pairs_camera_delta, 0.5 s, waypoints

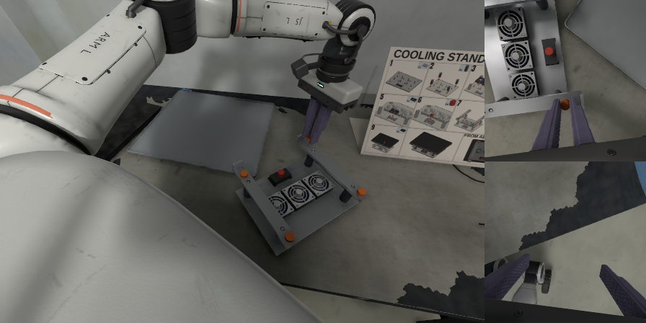R 432 209 223, 0 66 75, 78 47 -41, 128. L 183 -68 544, 0 66 75, -50 -65 57, 16. Base. Head 39 49. Camera 473, 0 -66 -75

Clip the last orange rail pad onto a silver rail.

L: position x=+3 y=+11 z=+17 grip=-16 | base forward=+0 left=+0 turn_left=+0.0 | head pan=-0.1 tilt=+0.0
